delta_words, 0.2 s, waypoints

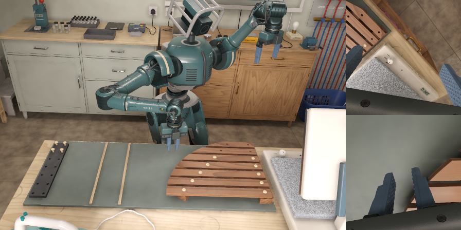R 44 854 1042, 0 100 0, 98 0 21, 25. L 442 501 1263, 0 100 0, 81 0 59, 110. Base. Camera 952, 3 55 84, 100 -5 0

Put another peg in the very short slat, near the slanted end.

R left 56 away 3 cw 9 L right 0 B500500500
